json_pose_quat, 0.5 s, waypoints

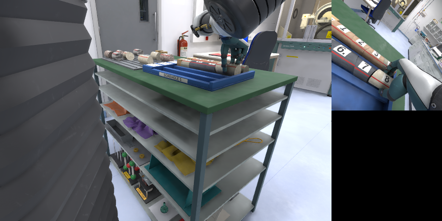R 412 -560 930, 4 -7 -100, 64 -76 8, 42, tips 15 16 124, 24 73 125, 6 73 125, -10 42 56, -22 42 51. Base. Camera -291 -302 1060, 91 -1 -41, -1 -100 1
{"arm": {"position": [0.412, -0.560, 0.930], "rotation": [0.042, 0.939, 0.341, 0.007], "gripper": 0.042, "thumb": [0.015, 0.016, 0.124], "index": [0.024, 0.073, 0.125], "middle": [0.006, 0.073, 0.125], "ring": [-0.010, 0.042, 0.056], "little": [-0.022, 0.042, 0.051]}, "base": [0.000, 0.000, 0.000]}

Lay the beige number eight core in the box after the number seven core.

{"arm": {"position": [0.412, -0.560, 0.924], "rotation": [0.041, 0.938, 0.343, 0.012], "gripper": 0.027, "thumb": [0.017, 0.035, 0.120], "index": [0.023, 0.063, 0.123], "middle": [0.006, 0.064, 0.123], "ring": [-0.010, 0.043, 0.056]}}
